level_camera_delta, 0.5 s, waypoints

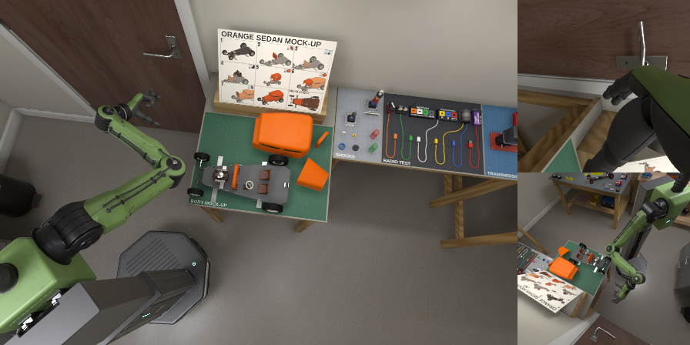R -404 1205 579, 71 70 1, -10 9 99, 96, tips 15 -12 123, 24 106 124, 6 106 126, -10 40 66. Base. Camera 2220, 0 97 26, 100 0 0

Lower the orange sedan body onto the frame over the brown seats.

R501500499500500500500t500501501i500500500m500500500r500500500 B500500341
